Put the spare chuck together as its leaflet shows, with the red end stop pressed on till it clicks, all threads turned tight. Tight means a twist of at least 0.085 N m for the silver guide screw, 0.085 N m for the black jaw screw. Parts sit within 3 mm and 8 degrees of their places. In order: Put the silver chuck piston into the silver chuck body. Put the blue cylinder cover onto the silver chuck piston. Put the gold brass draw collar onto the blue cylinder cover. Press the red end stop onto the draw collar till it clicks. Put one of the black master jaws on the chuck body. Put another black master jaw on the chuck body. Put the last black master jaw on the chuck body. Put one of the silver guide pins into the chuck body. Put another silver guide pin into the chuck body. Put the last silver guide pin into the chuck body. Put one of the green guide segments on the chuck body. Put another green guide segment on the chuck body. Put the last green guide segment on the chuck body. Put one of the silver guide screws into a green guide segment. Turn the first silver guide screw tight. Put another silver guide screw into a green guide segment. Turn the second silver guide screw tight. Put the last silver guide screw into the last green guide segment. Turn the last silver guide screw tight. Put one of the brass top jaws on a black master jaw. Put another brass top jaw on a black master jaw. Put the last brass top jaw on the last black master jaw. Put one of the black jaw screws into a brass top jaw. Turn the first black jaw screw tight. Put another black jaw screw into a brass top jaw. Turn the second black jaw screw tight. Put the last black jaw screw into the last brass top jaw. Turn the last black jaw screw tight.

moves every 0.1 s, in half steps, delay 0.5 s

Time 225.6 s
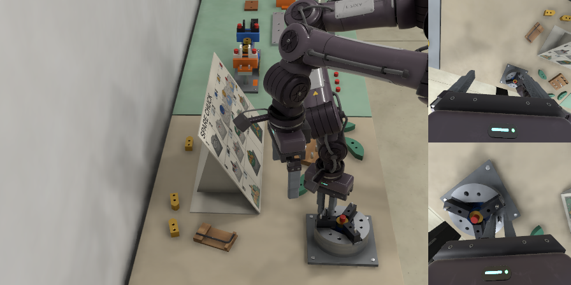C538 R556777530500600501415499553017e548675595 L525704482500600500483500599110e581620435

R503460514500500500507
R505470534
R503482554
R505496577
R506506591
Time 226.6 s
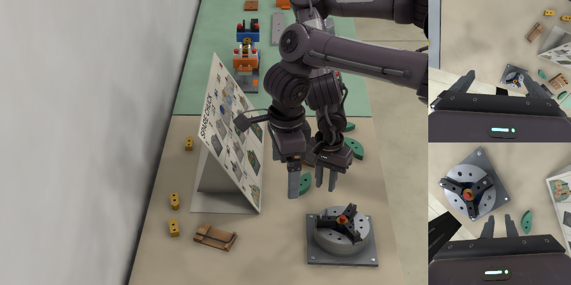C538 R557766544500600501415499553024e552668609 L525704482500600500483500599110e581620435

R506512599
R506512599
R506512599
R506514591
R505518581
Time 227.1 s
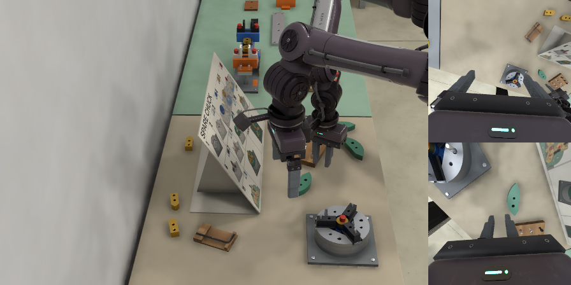C538 R559770573500600500415500553024e571665634 L525704482500600500483500599110e581620435

R503520562
R504522543
R503518521
R503514507
hold
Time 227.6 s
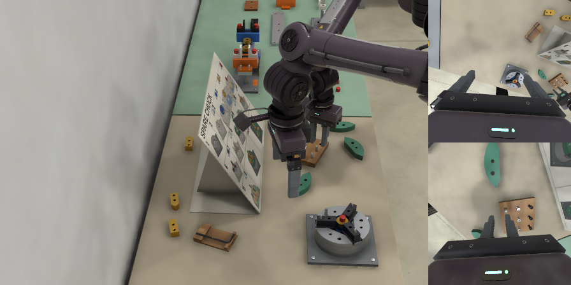C538 R560775602500600500415500553024e599662649 L525704482500600500483500599110e581620435

hold
hold
hold
hold
hold
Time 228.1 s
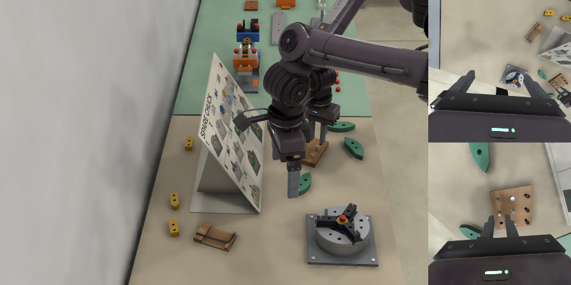C538 R561779608500600500415500553024e601662649 L525704482500600500483500599110e581620435

R502498497
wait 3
R503504499
R503508499
R501516498
R501524498
R504526498
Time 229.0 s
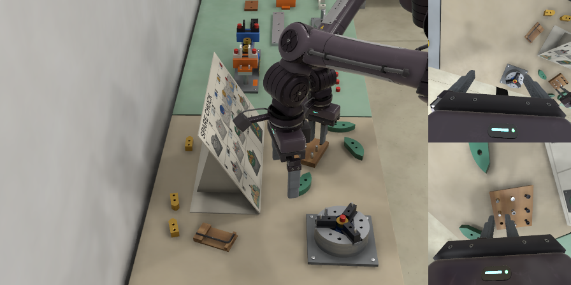C538 R561779608500600500415500553024e601662649 L525704482500600500483500599110e581620435

R503524499
R503518499
R501510498
hold
R504500498
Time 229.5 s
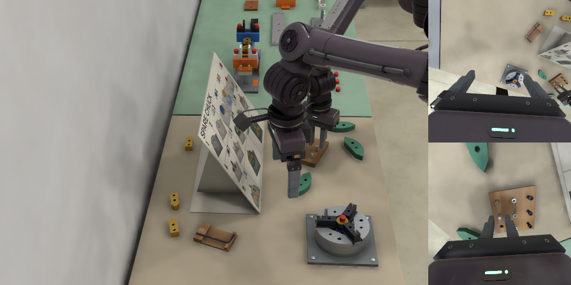C538 R561785608500600500415500553024e597663648 L525704482500600500483500599110e581620435

R503498499500502500477
R503498499
hold
hold
hold
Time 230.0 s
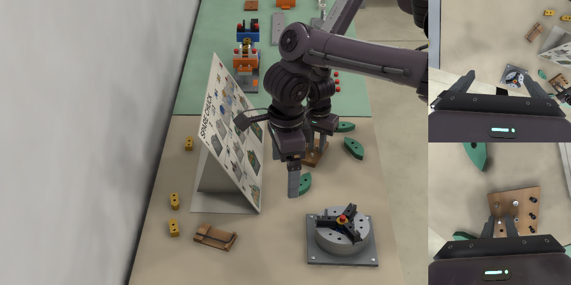C538 R561788608500600500415500553024e595664647 L525704482500600500483500599110e581620435

hold
hold
hold
R503492499
R503484499
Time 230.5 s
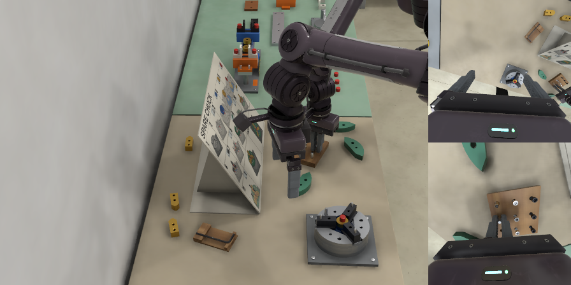C538 R561788608500600500416500554007e595664647 L525704482500600500483500599110e581620435

R502472497
R503460495
R505454484
R508456469
R513462446
R517468425
R519474410
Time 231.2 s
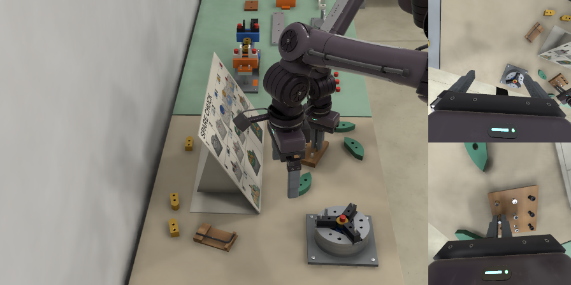C538 R561785608500600500416500553007e598663648 L525704482500600500483500599110e581620435

R523478401
R525478397
R524478399e405516441
R525478397e399514428
R525478397e402516416
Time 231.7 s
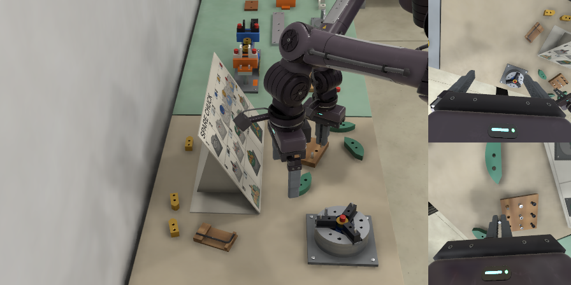C538 R563774596500600500416500554007e597662648 L525704482500600500483500599110e581620435

R525478397e409518401
R523478396e415514391
R525480397e421496378
R524484399e431480370
R524490404e450482373
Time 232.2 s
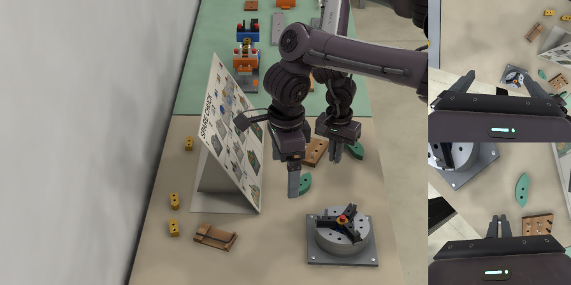C538 R569767566500600500415500553007e568668630 L525704482500600500483500599110e581620435

R523498412e469488385
R517514433e485500412
R513528454
R508536477
R503538495
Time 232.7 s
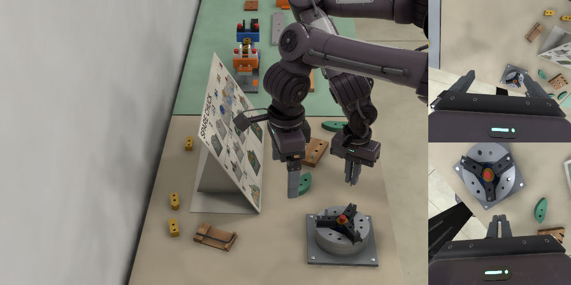C538 R574762537500600500416500553007e547667597 L525704482500600500483500599110e581620435

R502528501
R502518501
hold
hold
hold
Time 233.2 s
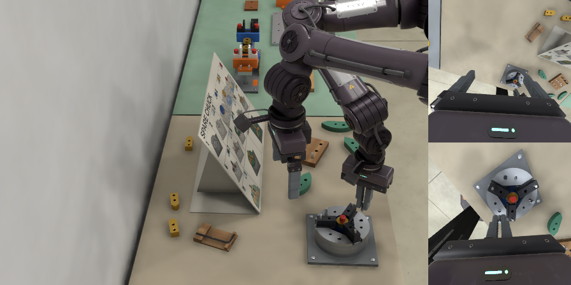C538 R577769523500600501416500554007e545671582 L525704482500600500483500599110e581620435

R502500501
hold
hold
hold
R501500503
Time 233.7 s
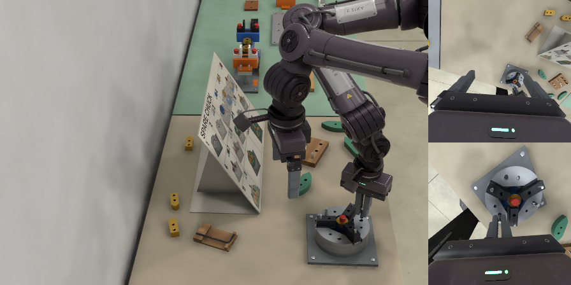C538 R577773523500600500416500554007e546672582 L525704482500600500483500599110e581620435

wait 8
R503500499
R504502498
R504506498
R503508499
R502508501
R502510501
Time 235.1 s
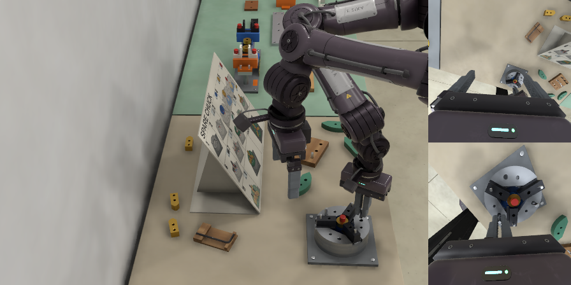C538 R577773524500600500416500553007e546672582 L525704482500600500483500599110e581620435

R502510501
R503508499
R502506501
hold
hold
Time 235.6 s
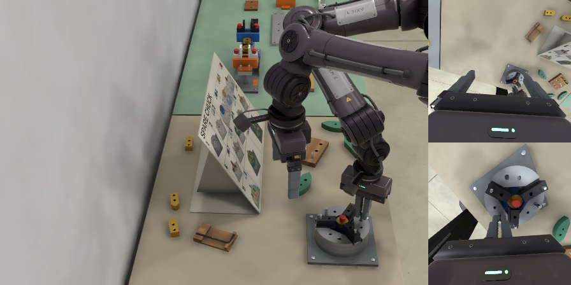C538 R577775523500600500415500553007e546674581 L525704482500600500483500599110e581620435

R503500499500500500510
hold
hold
hold
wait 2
R502498501
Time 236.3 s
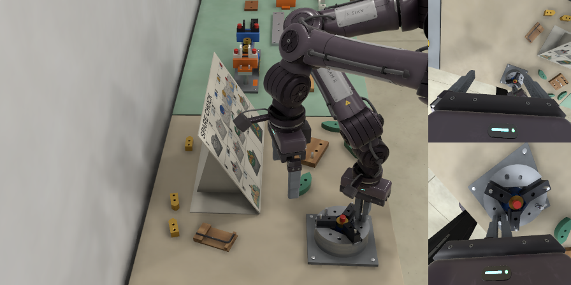C538 R577777523500600500416500553007e546675581 L525704482500600500483500599110e581620435

R502494501
R502488501
R502476501
R502466501
R500462507
R498462515500498500507
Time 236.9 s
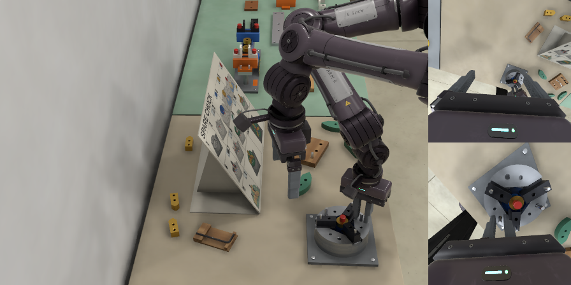C538 R577777523500600500416500553017e546675581 L525704482500600500483500599110e581620435

R493472533
R486484555
R482496576
R476506589
R475510595e538480607 L503498502
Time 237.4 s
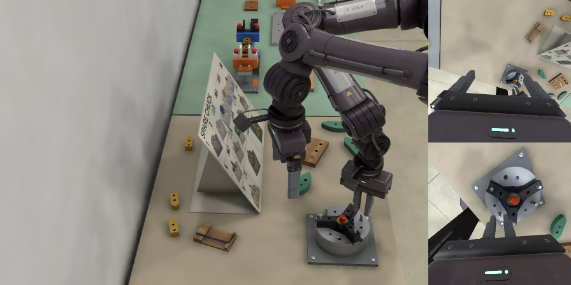C538 R577769524500600500415500553017e545669584 L525704482500600500483500599110e581620435

R474512597
R475512595
R475512595e578500604
R474512597e588504596
R474512597e590504581
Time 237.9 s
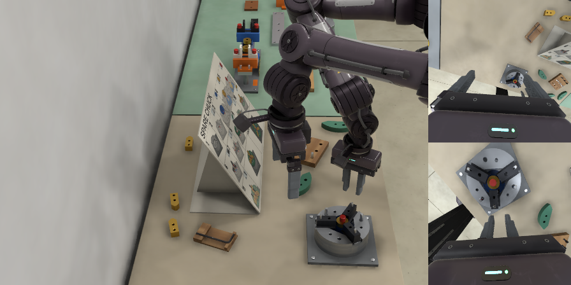C538 R572767543500600500415500553024e552664609 L525704482500600500483500599110e581620435

R474512597e588502566
R474512597e579494551
R476514589
R478516579
R483520560
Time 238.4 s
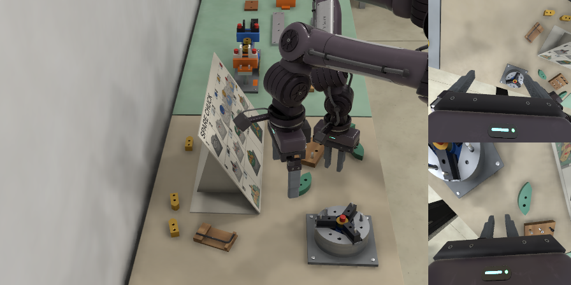C538 R564771571500600500415500553024e575663637 L525704482500600500483500599110e581620435

R488522542
R496520521
R500514507
R502506501
hold
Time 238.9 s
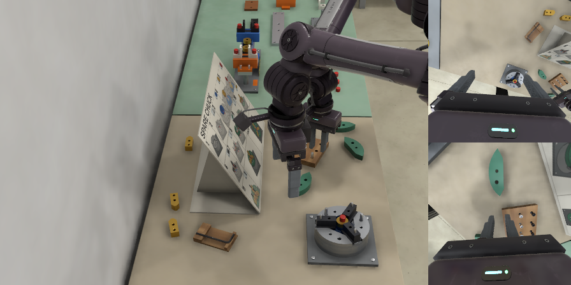C538 R558775594501600500415501553024e591662646 L525704482500600500483500599110e581620435

hold
hold
R502498497
R502500497
R504504498
